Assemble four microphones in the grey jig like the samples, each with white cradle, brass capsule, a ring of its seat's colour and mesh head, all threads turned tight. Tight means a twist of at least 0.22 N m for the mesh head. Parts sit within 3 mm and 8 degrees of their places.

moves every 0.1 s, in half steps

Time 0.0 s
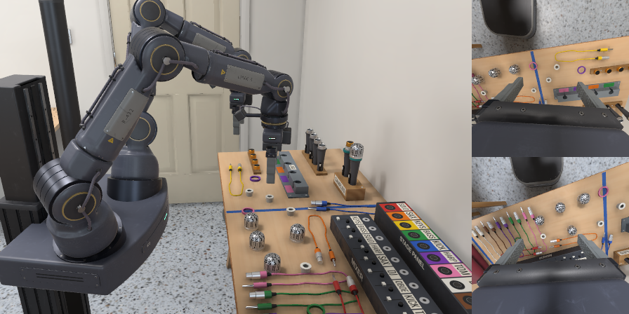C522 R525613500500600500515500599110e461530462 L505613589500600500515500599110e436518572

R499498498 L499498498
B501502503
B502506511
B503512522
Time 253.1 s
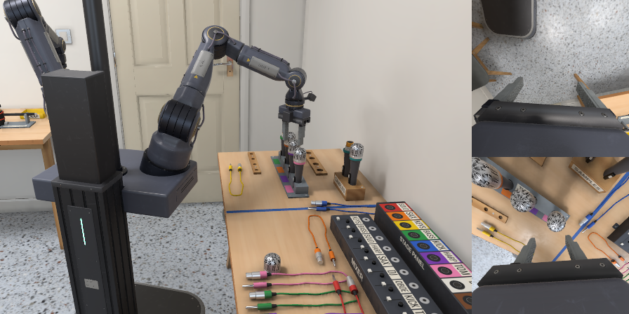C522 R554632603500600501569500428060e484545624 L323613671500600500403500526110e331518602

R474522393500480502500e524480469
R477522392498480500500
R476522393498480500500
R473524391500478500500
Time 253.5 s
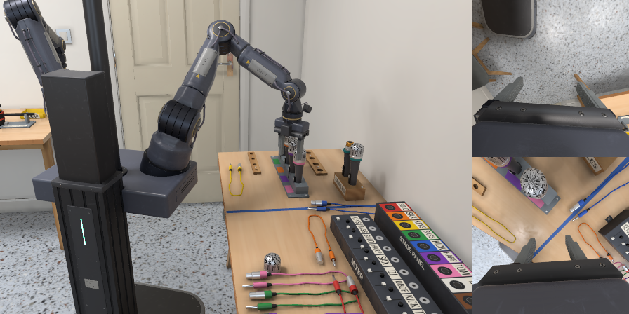C522 R549637581500600500579500438060e489540616 L323612671500600500403500526110e331519602

R474522393500478500500
R475522391500478500500
R475522391500480500500e546488439
R475522391500480500500e548492436
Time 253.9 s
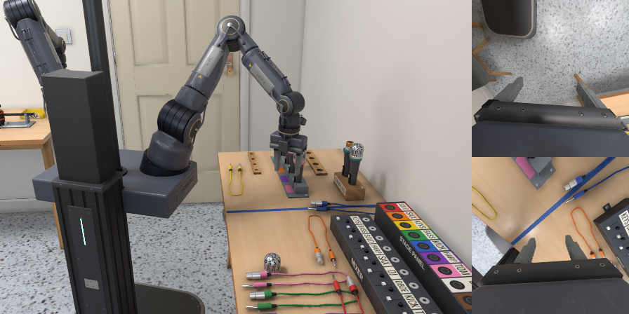C522 R543642559500600501587500451060e499535603 L323613671500600500403500526110e331519602

R474522393498480500500
R473524391498478500500
R474524393500478500500
R475522391500478500500
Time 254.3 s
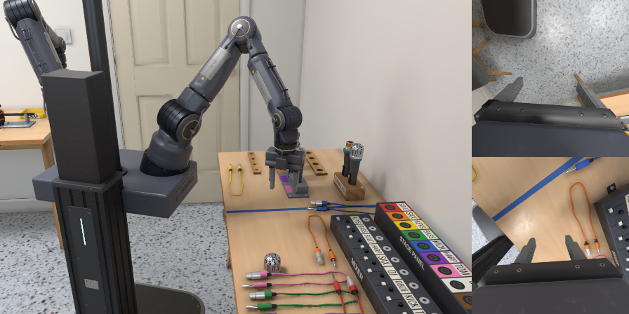C522 R538647537500600501594500465060e509535587 L323613671500600500403500526110e331519602

R475522389500480500500
R473522389500480500500
R472522393500480500500e547536433
R474522393498480500500
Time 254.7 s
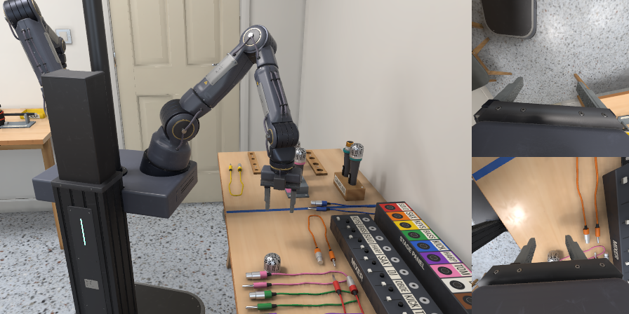C522 R533652514500600501598500479060e519540572 L323613671500600500403500526110e331519602

R474522393498478500500
R474522393500478500500
R472526393500480500500
R476528404500482500500
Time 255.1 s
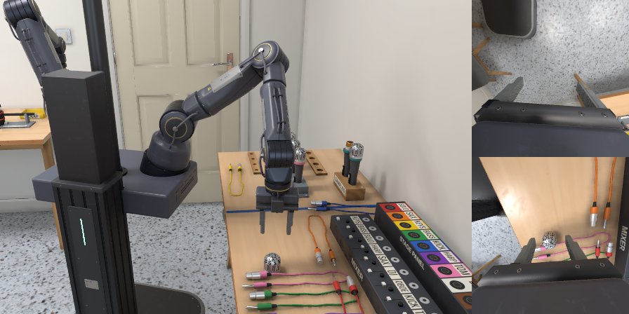C522 R528658492500600501600500494060e526549555 L323612671500600500403500526110e331519602

R482528432498486500500
R490526463498492500500
R497516489
R499506496
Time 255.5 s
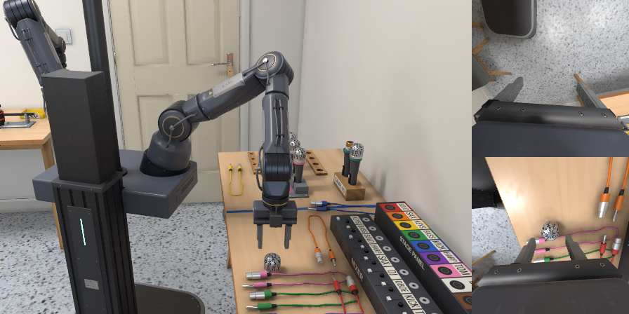C522 R527662485500600500600500499060e529556547 L323612671500600500403500526110e331519602

R498500500
hold
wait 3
R500500502
hold
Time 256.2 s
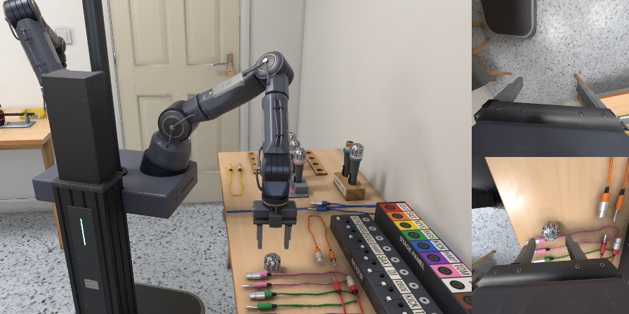C522 R526662485500600500600500499060e529556547 L323612671500600500403500526110e331519602

hold
hold
R498514501
R497532503
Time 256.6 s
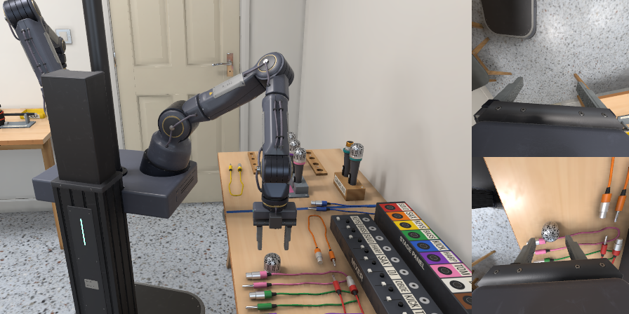C522 R526664486500600500600500499060e529556547 L323612671500600500403500526110e331519602

R498558501
R500572500e521552480
R500566500e519550482
R500542500e511532488
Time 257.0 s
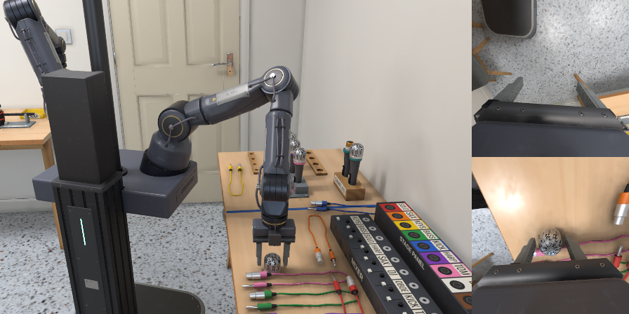C522 R526677486500600500600500499060e533565544 L323612671500600500403500526110e331519602

R500520500e504516493
R500506500e500504498
hold
R498498500500498500473
hold
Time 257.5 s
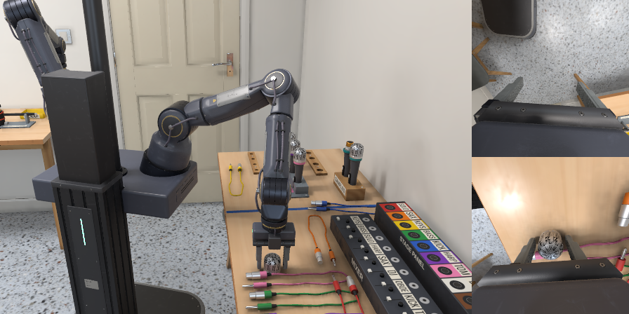C522 R526679486500600500600500499060e533567543 L323612671500600500403500526110e331519602

hold
hold
hold
hold
